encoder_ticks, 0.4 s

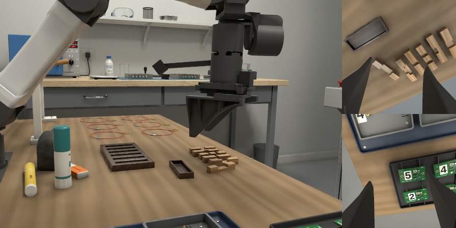R joints 0 28 72 83 89 0, 397 -297 915, -5 1 -100, 0 100 1, 75. L joints 17 40 62 80 89 -31, 448 201 873, -2 0 -100, 74 67 -2, 72. Camera 178 -355 993, 35 93 -15, 94 -35 2
2052,2364,2866,2997,3066,2049,75,2245,2503,2748,2953,3066,1697,72

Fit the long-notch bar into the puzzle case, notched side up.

2052,2364,2866,2997,3066,2049,75,2316,2574,2688,2938,3076,1485,72
